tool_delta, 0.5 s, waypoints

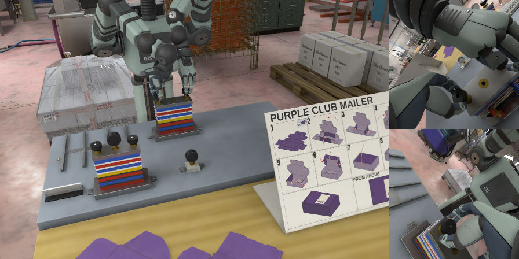R -157 476 1105, 0 100 0, -44 0 90, 39, tips 13 13 105, 20 66 105, 5 65 105, -9 35 51. L -52 472 1135, 0 100 1, -32 -1 95, 24, tips 13 -20 104, 20 -57 105, 5 -56 105, -8 -36 47. Base. Camera 648, -2 49 87, 100 4 0

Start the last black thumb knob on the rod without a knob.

R500500499500500484499t500501500i500499500m500501500r500499504 L501500506501501457485t502486496i499509498m500505498r500501501 B500500500
